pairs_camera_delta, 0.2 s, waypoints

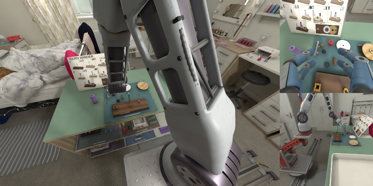R -183 -38 673, -30 -1 95, 91 -30 28, 60, tips 18 -38 147, 18 38 147, -18 38 147, -18 -38 147. Base. Head -16 47. Camera 1420, 0 -68 -74

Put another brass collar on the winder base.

position x=-13 y=-1 z=+8 rotation rx=-1.5 ry=+8.5 rz=+8.5 thumb thumb_x=+0 thumb_y=+0 thumb_z=+0 index index_x=+0 index_y=+0 index_z=+0 middle middle_x=+0 middle_y=+1 middle_z=+0 ring ring_x=+0 ring_y=-1 ring_z=-1 | base forward=+0 left=+0 turn_left=+0.0
